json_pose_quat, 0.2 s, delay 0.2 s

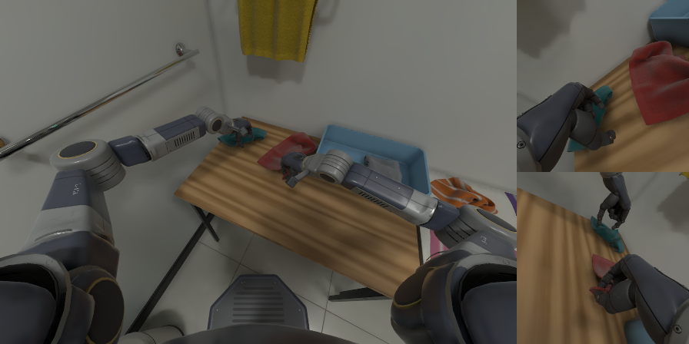R 500 -106 97, 12 7 -99, 86 49 14, 0, tips 16 39 123, 17 56 124, 7 45 63, -10 43 56, -22 42 51. L 676 54 111, 11 -14 -98, -86 49 -17, 28, tips 15 -17 124, 15 -77 125, 6 -43 74, -10 -40 66, -22 -39 60. Base. Head 0 52. Camera 109 0 618, 61 0 -79, 0 -100 0
{"right": {"position": [0.500, -0.106, 0.097], "rotation": [0.037, 0.500, 0.863, 0.062], "gripper": 0.000, "thumb": [0.016, 0.039, 0.123], "index": [0.017, 0.056, 0.124], "middle": [0.007, 0.045, 0.063], "ring": [-0.010, 0.043, 0.056], "little": [-0.022, 0.042, 0.051]}, "left": {"position": [0.676, 0.054, 0.111], "rotation": [0.013, -0.498, 0.862, -0.091], "gripper": 0.028, "thumb": [0.015, -0.017, 0.124], "index": [0.015, -0.077, 0.125], "middle": [0.006, -0.043, 0.074], "ring": [-0.010, -0.040, 0.066], "little": [-0.022, -0.039, 0.060]}, "base": [0.000, 0.000, 0.000], "head": [0.000, 0.908]}

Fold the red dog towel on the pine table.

{"right": {"position": [0.460, -0.107, 0.083], "rotation": [0.034, 0.490, 0.869, 0.062], "gripper": 0.001, "thumb": [0.016, 0.044, 0.121], "index": [0.017, 0.051, 0.122], "ring": [-0.011, 0.042, 0.056], "little": [-0.022, 0.041, 0.051]}, "left": {"position": [0.647, 0.024, 0.095], "rotation": [-0.023, -0.434, 0.896, -0.093], "thumb": [0.015, -0.018, 0.124], "index": [0.015, -0.076, 0.125], "middle": [0.006, -0.043, 0.075], "little": [-0.021, -0.039, 0.059]}}
